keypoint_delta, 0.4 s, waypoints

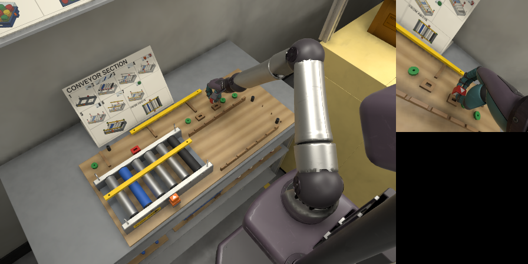R 62 1032 877, -4 100 5, -62 -6 78, 14, tips 15 33 124, 24 62 125, 6 62 126, -10 42 56, -22 41 51. Base. Camera 1130, -1 83 56, 100 1 0

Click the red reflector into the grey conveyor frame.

R415457435492500510509502488t503526489i497486495m499486494r499500500l500500500 B500500500
